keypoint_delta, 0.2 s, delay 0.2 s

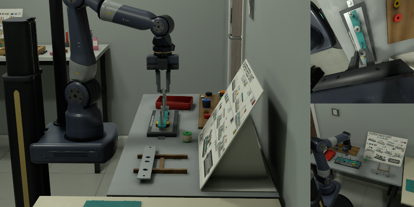R 20 438 1785, 0 100 -1, 100 0 -7, 21. Base. Camera 570, -1 27 96, 100 2 0

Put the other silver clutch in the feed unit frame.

R500511500520501499479501502 B500500500
